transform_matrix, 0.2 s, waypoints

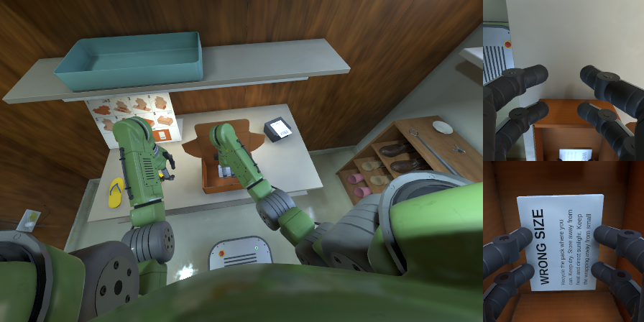R 481 0 86, -1 -2 -100, -100 0 1, 51, tips 18 -33 146, 18 34 146, -18 33 147, -18 -36 147. L 449 252 183, 0 0 -100, 100 1 0, 26, tips 19 21 147, 18 -21 146, -18 -21 146, -18 21 147. Base. Camera 100 -8 788, 51 -8 -86, -14 -99 0
right matrix: 0.004 -1.000 -0.005 0.481 -1.000 -0.004 -0.016 0.000 0.016 0.005 -1.000 0.086; gripper: 0.051; thumb: 0.018 -0.033 0.146; index: 0.018 0.034 0.146; middle: -0.018 0.033 0.147; ring: -0.018 -0.036 0.147
left matrix: -0.005 1.000 0.003 0.449 1.000 0.005 -0.002 0.252 -0.002 0.003 -1.000 0.183; gripper: 0.026; thumb: 0.019 0.021 0.147; index: 0.018 -0.021 0.146; middle: -0.018 -0.021 0.146; ring: -0.018 0.021 0.147
base: 0.000 0.000 0.000

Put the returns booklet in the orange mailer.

right matrix: 0.003 -1.000 0.002 0.481 -1.000 -0.003 -0.006 0.002 0.006 -0.002 -1.000 0.045; gripper: 0.036; thumb: 0.018 -0.027 0.145; index: 0.018 0.021 0.144; middle: -0.018 0.021 0.144; ring: -0.018 -0.022 0.144
left matrix: -0.005 1.000 0.003 0.449 1.000 0.005 -0.001 0.252 -0.001 0.003 -1.000 0.183; gripper: 0.027; ring: -0.018 0.022 0.146
